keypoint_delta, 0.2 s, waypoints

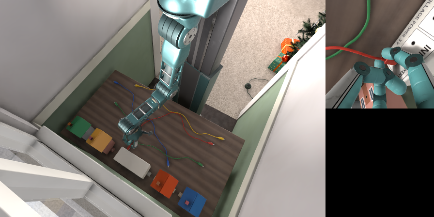R -186 1044 251, -22 91 -35, -48 -41 -78, 19, tips 0 29 105, 11 6 154, -10 6 153. Base. Camera 1083, 0 91 41, 100 1 0

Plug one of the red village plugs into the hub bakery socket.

R492499489491492484506503507t500500497i487492492m512493493
